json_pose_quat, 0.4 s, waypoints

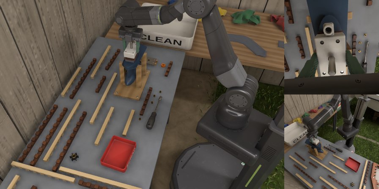R 633 61 254, 0 0 -100, -91 -41 0, 56. Base. Camera -104 866 1115, 43 -52 -74, -77 -64 0
{"arm": {"position": [0.633, 0.061, 0.254], "rotation": [0.001, 0.839, -0.545, 0.000], "gripper": 0.056}, "base": [0.000, 0.000, 0.000]}

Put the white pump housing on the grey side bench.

{"arm": {"position": [0.626, 0.055, 0.346], "rotation": [0.001, 0.882, -0.471, 0.000], "gripper": 0.045}}
